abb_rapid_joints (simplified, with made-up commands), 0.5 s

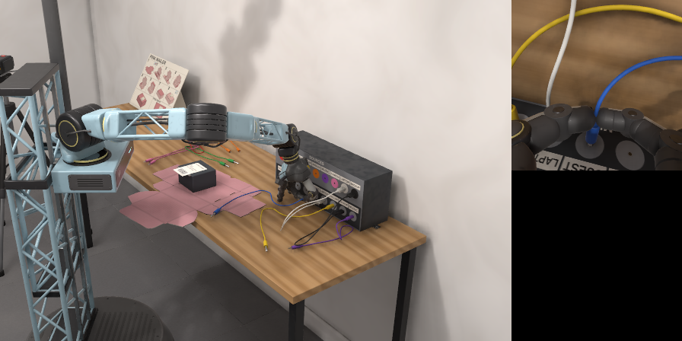R joints 34 76 68 100 -96 56 -63, 817 120 39, 30 4 -95, -64 75 -17, 0, tips 0 -13 157, 30 108 170, 0 9 160, -30 107 171. Torso joints 538. Base. Camera 612 -1929 1112, 1 91 -42, 100 -1 0
MoveAbsJ [34.1,76.3,67.7,99.6,-96.0,56.4,-63.3], v10, fine, tool0;
g_MoveTo 0.0;
Set_thumb [0.0,-13.3,157.3];
Set_index [30.3,107.9,170.2];
Set_middle [0.0,8.8,159.6];
Set_ring [-30.3,107.4,170.7];
Set_torso [537.8];
Set_base [0.0,0.0,0.0];

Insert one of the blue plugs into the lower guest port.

MoveAbsJ [32.4,76.6,67.5,97.6,-95.5,56.4,-63.9], v30, fine, tool0;
Set_thumb [0.0,4.8,145.9];
Set_index [30.3,100.6,174.0];
Set_middle [0.0,-19.8,139.1];
Set_ring [-30.3,108.4,169.9];
Set_base [-0.2,0.0,0.0];
